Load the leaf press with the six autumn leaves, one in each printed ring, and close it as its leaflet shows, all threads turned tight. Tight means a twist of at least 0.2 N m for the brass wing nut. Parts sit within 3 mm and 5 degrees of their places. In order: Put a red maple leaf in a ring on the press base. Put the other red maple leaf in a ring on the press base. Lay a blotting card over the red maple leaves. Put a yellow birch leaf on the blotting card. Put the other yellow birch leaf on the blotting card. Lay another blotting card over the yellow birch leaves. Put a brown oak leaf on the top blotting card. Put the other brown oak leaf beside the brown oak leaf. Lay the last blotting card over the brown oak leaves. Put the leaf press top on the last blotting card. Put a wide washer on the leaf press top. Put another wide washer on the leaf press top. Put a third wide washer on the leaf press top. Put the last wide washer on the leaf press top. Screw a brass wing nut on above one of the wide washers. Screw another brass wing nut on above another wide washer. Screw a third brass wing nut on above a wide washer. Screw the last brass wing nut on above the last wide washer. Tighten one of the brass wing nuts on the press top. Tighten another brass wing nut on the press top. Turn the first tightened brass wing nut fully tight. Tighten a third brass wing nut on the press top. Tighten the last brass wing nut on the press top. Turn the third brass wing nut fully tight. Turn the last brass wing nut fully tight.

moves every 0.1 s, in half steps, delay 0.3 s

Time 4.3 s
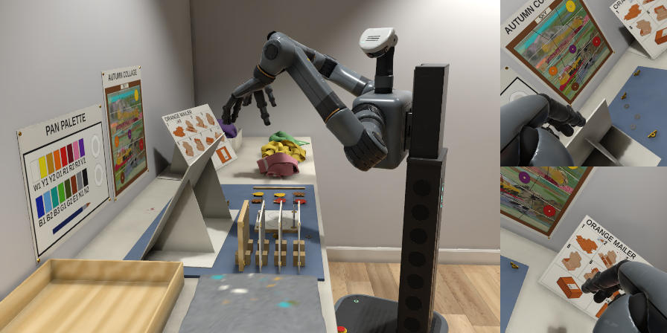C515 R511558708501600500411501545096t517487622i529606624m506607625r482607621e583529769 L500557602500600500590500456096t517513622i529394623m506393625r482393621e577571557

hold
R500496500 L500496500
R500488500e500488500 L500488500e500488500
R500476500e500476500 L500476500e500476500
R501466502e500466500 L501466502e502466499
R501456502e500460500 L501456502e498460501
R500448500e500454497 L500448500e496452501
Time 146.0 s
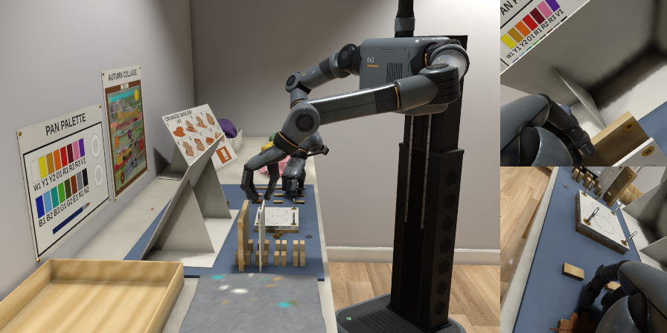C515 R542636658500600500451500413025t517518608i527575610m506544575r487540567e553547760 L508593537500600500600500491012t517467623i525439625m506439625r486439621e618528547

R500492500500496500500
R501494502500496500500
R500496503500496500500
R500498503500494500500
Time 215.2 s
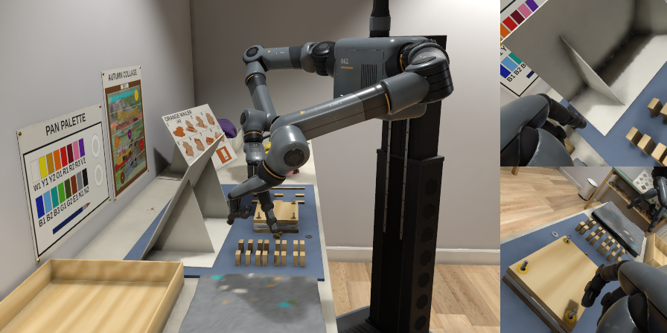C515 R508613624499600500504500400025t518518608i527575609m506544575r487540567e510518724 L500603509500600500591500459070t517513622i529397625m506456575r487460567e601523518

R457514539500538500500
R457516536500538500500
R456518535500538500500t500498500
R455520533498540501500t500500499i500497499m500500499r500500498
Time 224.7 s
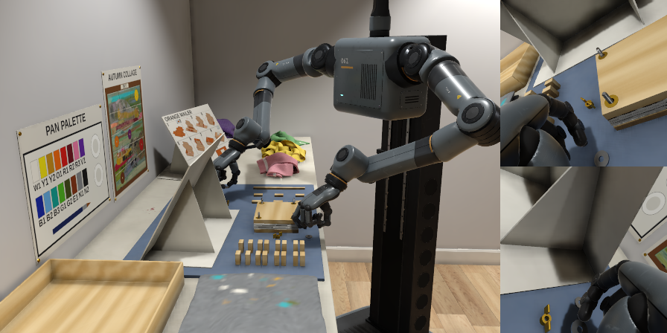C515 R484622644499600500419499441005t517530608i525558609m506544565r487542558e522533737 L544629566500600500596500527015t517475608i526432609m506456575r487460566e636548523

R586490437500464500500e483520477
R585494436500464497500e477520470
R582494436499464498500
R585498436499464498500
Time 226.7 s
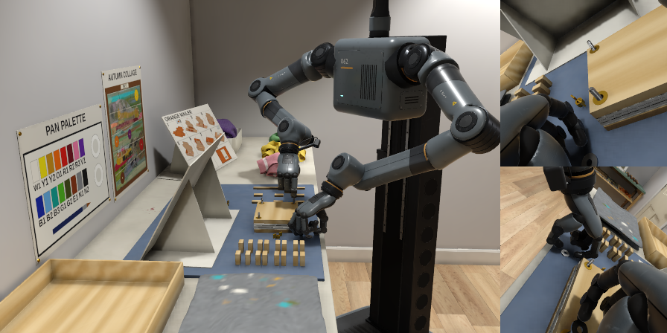C515 R534620610501600500480500402005t517530608i525558609m506544565r487542558e514548718 L541636567500600500596500527015t517475608i526432609m506456575r487460566e634553525

R500518500 L501506502i500500501
R498520501
R498518501 Lt501500501
R500510500
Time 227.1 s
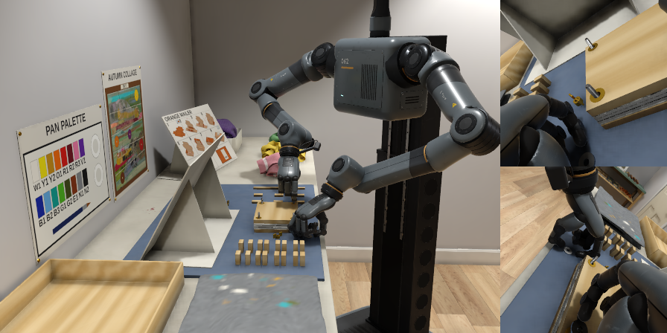C515 R534624610500600500480500402005t517530608i525558609m506544565r487542558e515551718 L541636567499600500596501527015t517475607i526432608m506456575r487460566e634554525

Lt501501501
hold
hold
Rt501503499i500498499 Lt501495501i500504501
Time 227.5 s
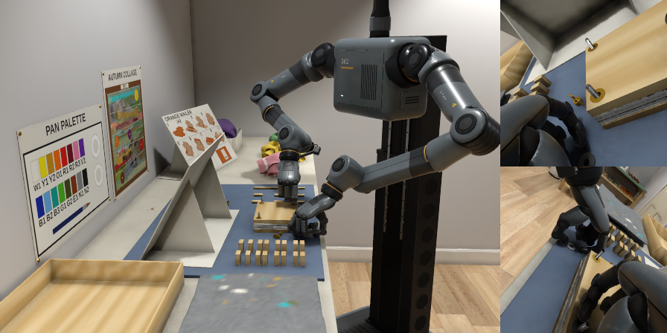C515 R534626610500600500480500402005t517530608i525558609m506544565r487542558e516552718 L541636567499600500596501527015t517475607i526432609m506456575r487460566e634554525

Rt500499500i500499500
Ri500501500 Lt500495500i499505500
Rt500498500i500502500 Li499505500
Rt500497500i500503500 Li499505500
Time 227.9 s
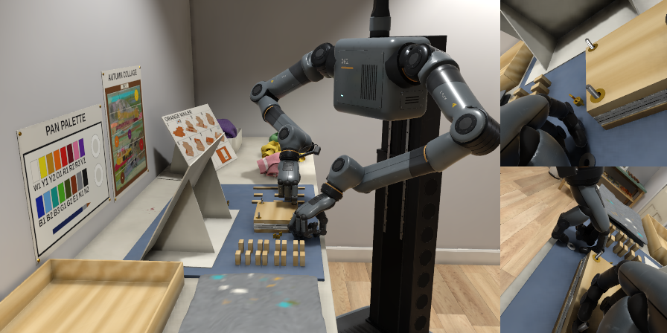C515 R534626610500600500480500402005t517529608i525558609m506544565r487542558e516552718 L541636567499600500596501527012t517473608i526434609m506456575r487460566e634554525

Rt500495500i501508500m500500503r500499503 Li499505500
Rt500495500i501509500m500500506r500499505 Lt500498500i499505500
Rt500498500m500500506r500499506 Lt500497500i499505500
R500500497i500503500m500500506r500500505 L507508499i499505500
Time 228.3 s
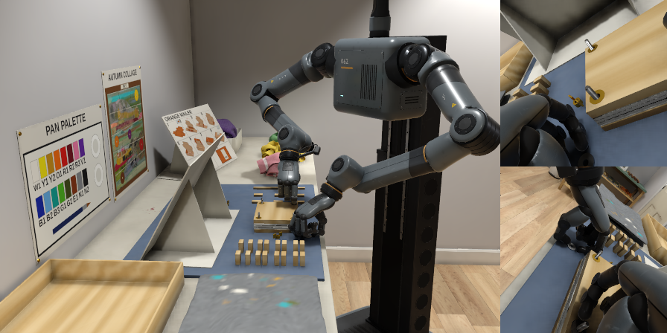C515 R534626610501600500480500402010t517526608i525562609m506544566r487541558e516552718 L541636567499600500596501527007t517471607i525438609m506456575r487460566e633555525

Rr500500504 Lt501500500i500501499
Rm500500503 Lt501498499i500504498m500500498r500500498
R500500500 Lm500500497r500500497
R500488500 Lt501497499i500505498
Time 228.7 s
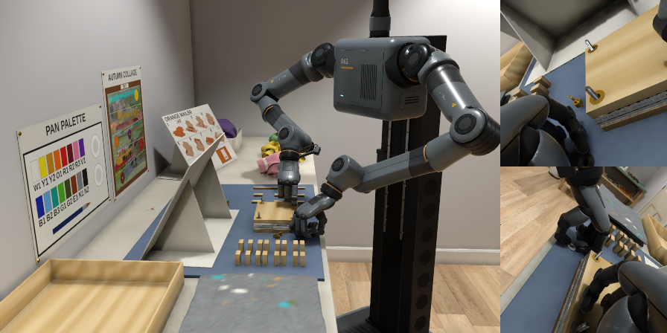C515 R534626610501600500480500402015t517524608i526568609m506544573r487540565e516552718 L541636568499600500596501527006t517470608i525440610m506456575r487460566e633554525

R500468500 Lm500500497r500500497
R488460505 Lm500500497r500500497
R466466516 L504506499
R442480531e491442529 Lm500500497r500500497
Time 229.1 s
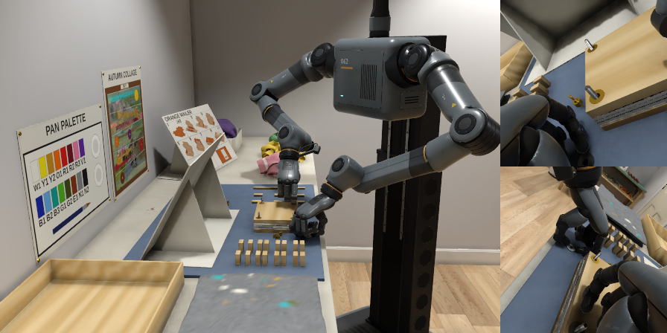C515 R534624610501600500480500402015t517524608i526568609m506544575r487540566e516552718 L541636567499600500596501527006t517470607i525440609m506456572r487460564e634554525

R423494545e496434535
R412502554e503434537 Lm500500497r500499498
R409506557e506438535
R409508559500504500500
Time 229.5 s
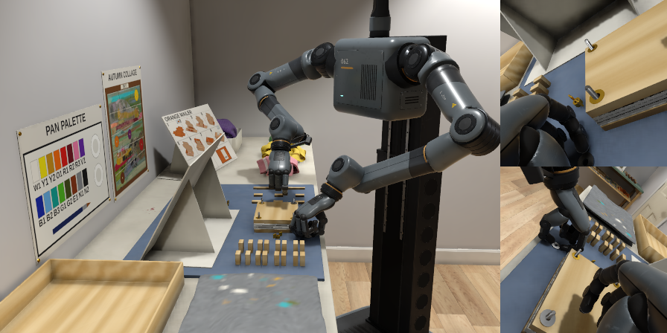C515 R525618615500600500480500402015t517524608i526568609m506544575r487540566e513543722 L541636567499600500596501527006t517470607i525440609m506456569r487460560e634555525

R409508559500512500500
R410510558500518500500
R410512558501522502500
R409512557501524502500 L504502499
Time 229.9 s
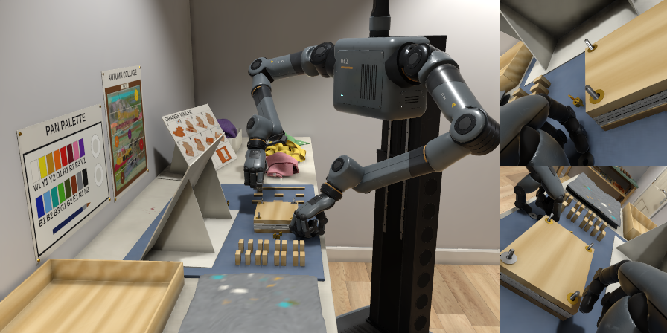C515 R505620627501600500478500402015t517524608i526568609m506544575r487540566e515530729 L541636567499600500596501527006t517470607i525440609m506456566r487459559e634554525

R411514555500524500500 L504492499
R408514552500524500500 L501472502500498497500
R407514551501524502500 L497448505
R404514548500524503500 L486430517500494500500e482480489
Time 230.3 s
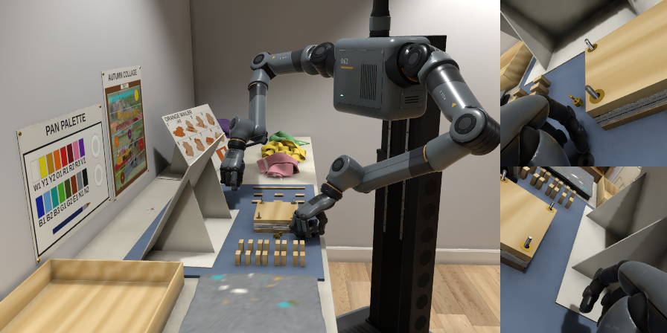C515 R483623641501600500460500408015t517524608i526568609m506544575r487540566e517525734 L541636567499600500596501527006t517470607i525440609m506456566r487459559e634554525

R403516543498524501500 L469422532500490500500
R402516536500522500500 L461436544500490500500
R401516529500522500500 L461464544499492498500
R414514516501516502500 L471486530499494498500
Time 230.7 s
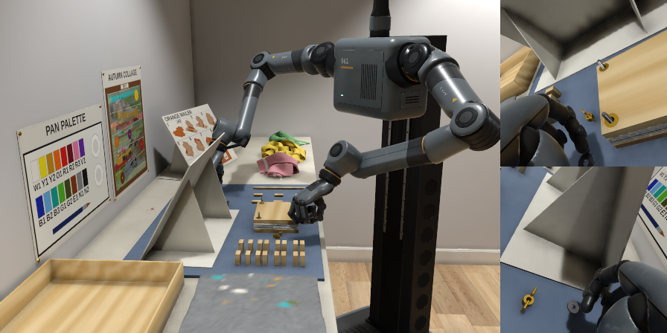C515 R463626651500600500445500417015t517524608i526568609m506544575r487540566e516525732 L538622571500600500595500531006t517471607i525441609m506456566r487459559e630551523

R433510507501508502500e467496455 L488496513
R457504502
R482498500
hold
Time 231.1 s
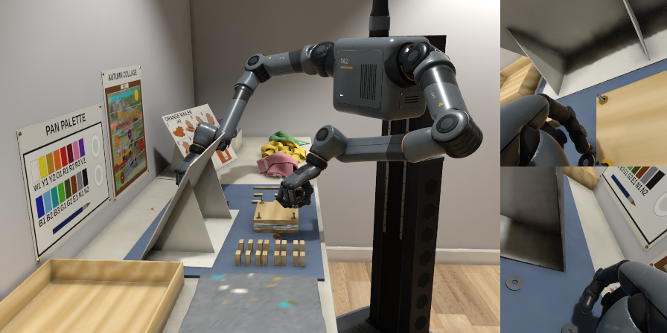C515 R444630655501600500435500424015t517524608i526568609m506544575r487540566e509525723 L532617577500600499593500536006t517471607i525441609m506456566r487459559e622556526

hold
hold
R513520500 L494508505
R523538496 L490512506e487504506
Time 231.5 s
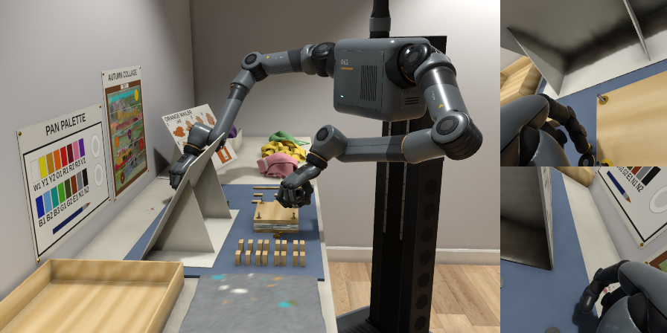C515 R442629655500600500435500424015t517524608i526568609m506544575r487540566e508524721 L533617577500600499593500536006t517471607i525441609m506456566r487459559e622556526

R521542497 L492512506
R510534499 L497512503
R504522499 L500514500
L500512500
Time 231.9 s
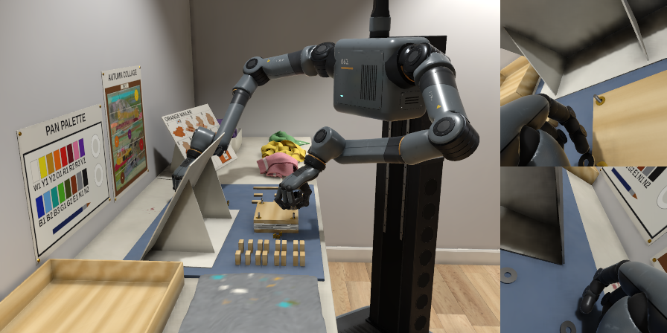C515 R445635655500600500435500424015t517524608i526568609m506544575r487540566e509529722 L531619578500600499593500536006t517471607i525441609m506456566r487459559e621557526

L500514500
L500518500
R502506499 L500520500
Rt501501500 L499518498t500496499i500503499m500500499r500499499
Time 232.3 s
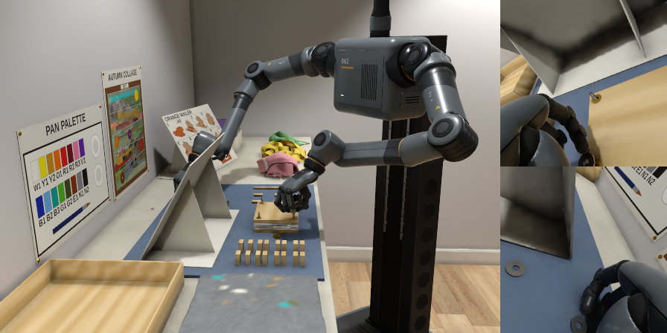C515 R446637655500600500435500424015t517524607i526568609m506544575r487540566e510533722 L531621578500600499594500535006t517471607i525441609m506456566r487459559e621558527

L499510498
Lt500495498
Li500503499
Rt500500501
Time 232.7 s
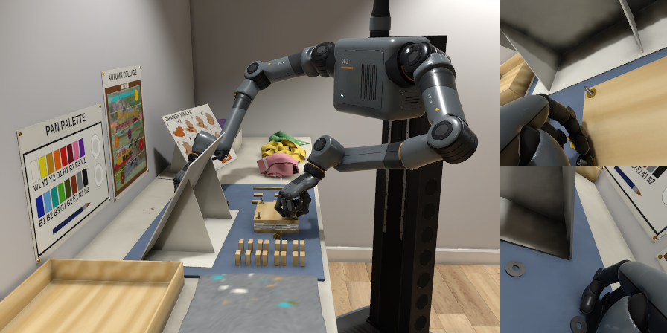C515 R446637655500600500435500424015t517524607i526568609m506544575r487540566e510533722 L531625578500600499594500535005t517470608i525442608m506456566r487458558e621559528

Ri500501501
R503506500 L497502500
hold
Rt500505500i500496500 Lt500498499i500502499
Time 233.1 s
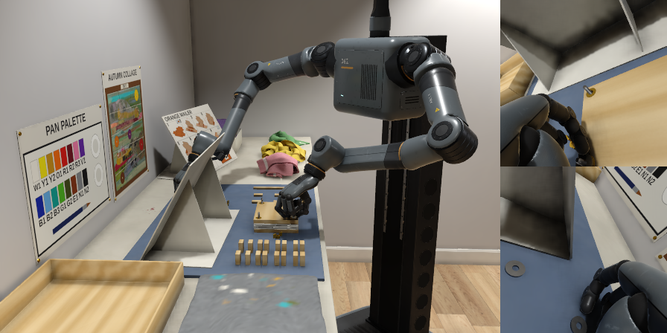C515 R446637655500600500435500424015t517525607i526568609m506544575r487540566e510533722 L531625578500600499594500535005t516470607i525442609m506456565r487458558e621560528

R504506499 Lt500499500i500499500
R506506498i500495500 L499488498t500501500
R503506497i499495500 L499470498t500502500i500498500
L499458496500504500500t500503500i500497500
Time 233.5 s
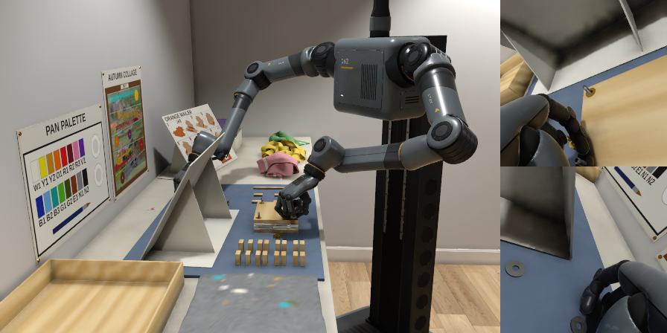C515 R446637655500600500435500424013t517526607i526567609m506544575r487540566e510533722 L531625579500600499594500535005t516470607i525442609m506456565r487458558e621560528

Ri499496500 L499458490500514500500t501505500i501492500m500500504r500501503e505464478
Rt500502500i499495500 L497466479500528500500t501503500m500500506r500501505e512446468
Rt500503500 L497474463500542500500m500500506r500502506e521428463
Ri499495500 L497480453502550499500m500500505r500501505
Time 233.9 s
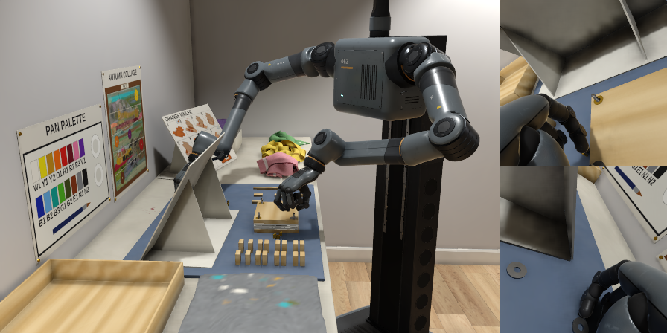C515 R446637654500600500435500424007t517529607i525562609m506544575r487540566e511533722 L531619578500600499594500533008t516472607i525439609m506456565r487458558e621558527

Rt500499500i500500501 L497488447502552499500m500500504r500501504
Rt501501500i500498499m500500499 L497494447501552502500
Rt501503499i500497498m500500497r500500497 L497500447501554502500
L497506447502552499500
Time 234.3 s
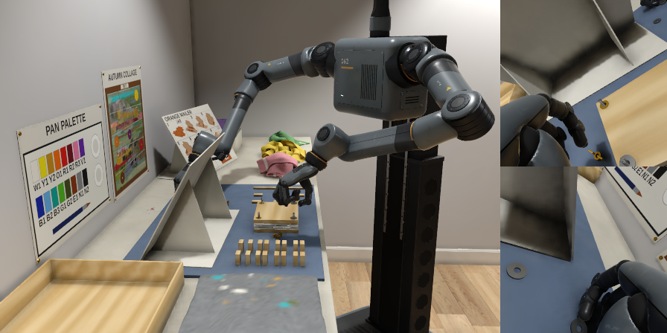C515 R446637654500600500435499424005t517530607i525559609m506544575r487540566e511533722 L531614570500600499600500502014t517475607i526433609m506456573r487460565e625544520

Rt501504499i500496498m500500497r500500497 L497510450502550499500
R501502502m500500497r500500497 L496512459503542500500
R501492502m500500497r500500497 L496512467501534502500e458446497
R508478501 L499508480500522500500
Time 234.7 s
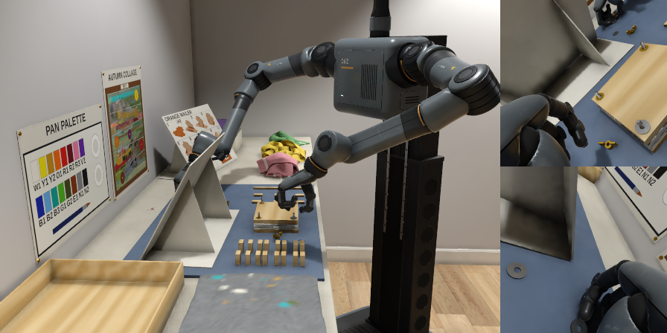C515 R446637654500600500435500424005t517530607i525559609m506544572r487540564e511533722 L531614559500600499593499464014t517475607i526433609m506456575r487460566e626529516

R517460499m500500497r500500497
R543456495
R574458485
R593464476m500501498r500501499
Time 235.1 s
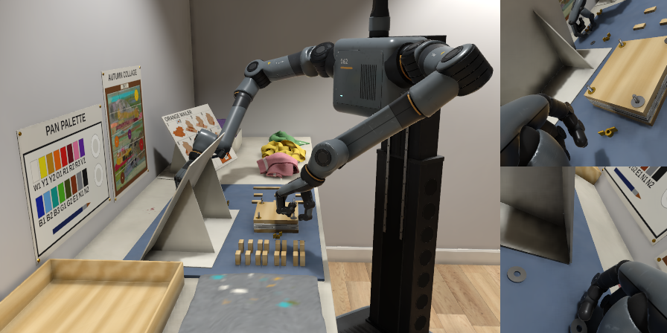C515 R448633654500600500435500424005t517530607i525559609m506544569r487540560e512530725 L530617553500600500584500445014t517475607i526433609m506456575r487460566e619517515

R596470468
R596474458
R593478452
R591480446
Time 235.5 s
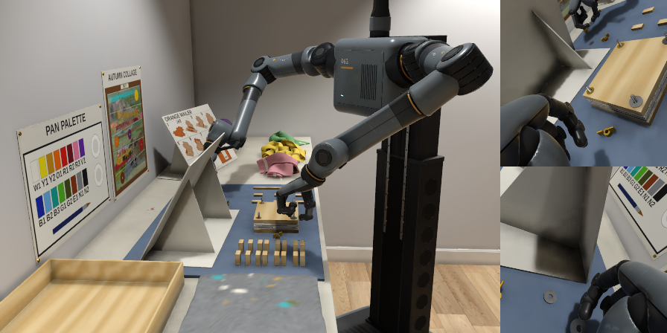C515 R466625650500600500435500424005t517530608i525558609m506545566r487541558e519529735 L530616553500600500584500445014t517475607i526433609m506456575r487460566e619517515

R587484439
R583486431
R581490428e487542472
R575492425e483548462
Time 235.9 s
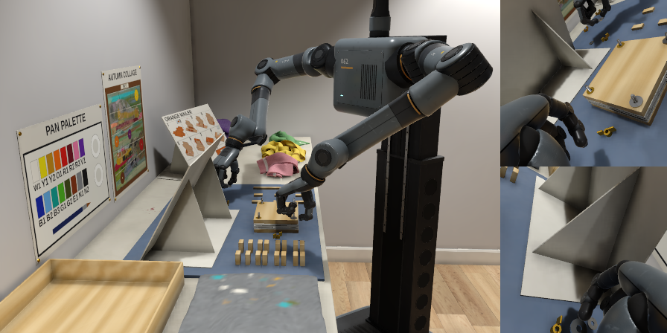C515 R485620639500600500435500424005t517530608i525558609m506545565r487541558e521532736 L530616553500600500584500445014t517475607i526433609m506456575r487460566e619517515

R570496425e484554453
R558498432
R543498445
R528500465
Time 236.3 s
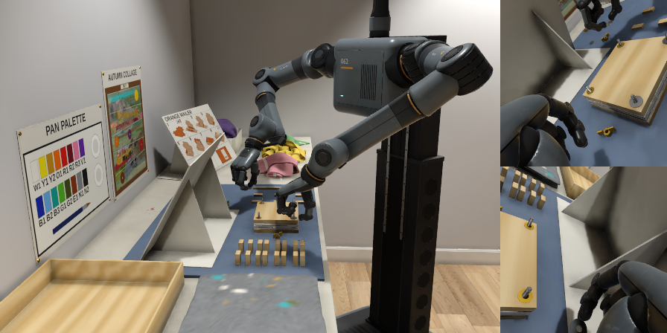C515 R500619625500600500435500424005t517530608i525558609m506545565r487541558e519540731 L530616553500600500584500445014t517475607i526433609m506456575r487460566e619517515

hold
R503500497
hold
hold
